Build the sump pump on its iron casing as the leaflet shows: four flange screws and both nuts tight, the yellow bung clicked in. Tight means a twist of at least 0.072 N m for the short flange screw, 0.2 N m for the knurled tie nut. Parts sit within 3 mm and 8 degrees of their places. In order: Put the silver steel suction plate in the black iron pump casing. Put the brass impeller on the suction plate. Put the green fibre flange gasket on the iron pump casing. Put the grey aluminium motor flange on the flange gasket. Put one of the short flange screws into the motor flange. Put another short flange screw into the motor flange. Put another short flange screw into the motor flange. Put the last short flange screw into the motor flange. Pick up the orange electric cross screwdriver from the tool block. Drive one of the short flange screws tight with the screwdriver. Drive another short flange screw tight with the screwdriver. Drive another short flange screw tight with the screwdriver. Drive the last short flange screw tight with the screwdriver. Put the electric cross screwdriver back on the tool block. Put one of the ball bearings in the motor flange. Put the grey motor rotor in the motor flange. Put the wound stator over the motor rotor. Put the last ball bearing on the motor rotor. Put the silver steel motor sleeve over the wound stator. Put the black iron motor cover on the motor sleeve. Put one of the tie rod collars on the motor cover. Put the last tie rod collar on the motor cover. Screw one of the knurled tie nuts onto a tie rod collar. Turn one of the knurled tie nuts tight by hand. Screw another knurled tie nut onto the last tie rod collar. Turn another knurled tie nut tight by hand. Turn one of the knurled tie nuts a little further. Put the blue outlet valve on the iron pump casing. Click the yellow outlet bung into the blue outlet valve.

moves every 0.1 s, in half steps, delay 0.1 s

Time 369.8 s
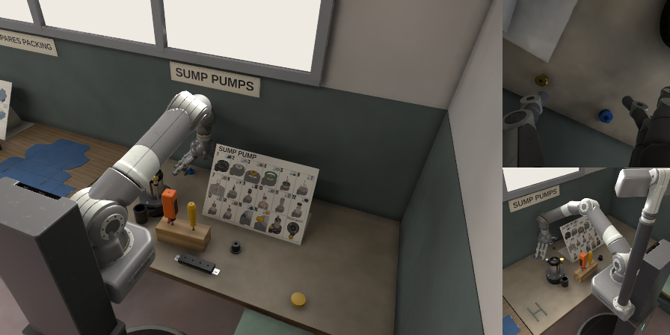C536 R453740574495600498401495486130t500421676i530625657m500575678r470619662e454623489

R519506508501496496500t500506500m500487500
R526508503501494494500t500506499m500488500
R533508498503494495500t500507499m500488500
R542508492503494495500t500508499m500488500
R545506489t500509500m500488500
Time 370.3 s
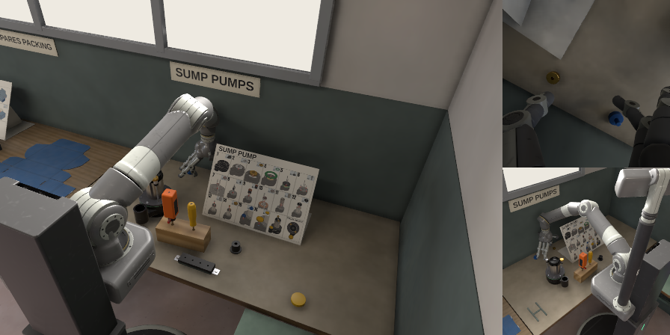C536 R462742574499600499402499481101t500431676i530625657m500555678r470619662e456624489

R543504490t500509500m500488495
R541502490t500510500m500488490
R537502489t500510500m500486483
R533502490t500510500m500488487
R528504493t500510500m500490493
